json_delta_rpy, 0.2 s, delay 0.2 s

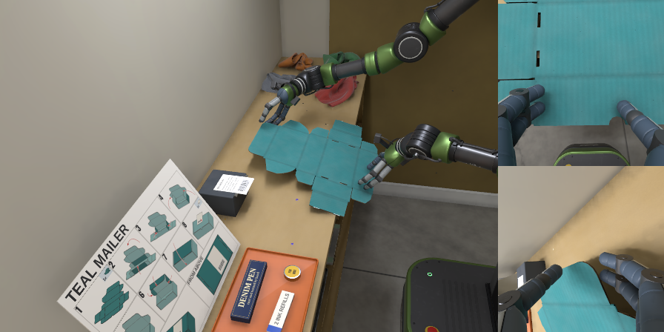R 781 -97 949, 56 52 -64, -16 -69 -70, 45, tips 0 -32 146, 12 30 146, -12 30 146. L 420 40 863, 65 0 -76, -9 -99 -8, 88, tips 0 53 145, 12 -52 147, -12 -52 147. Base. Camera 388 1133 1674, 30 -76 -58, -95 -30 -10

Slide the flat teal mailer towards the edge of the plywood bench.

{"left": {"position": {"x": 4.3, "y": 0.1, "z": 20.0}, "rotation": {"roll": -0.1, "pitch": -0.6, "yaw": 0.0}}}
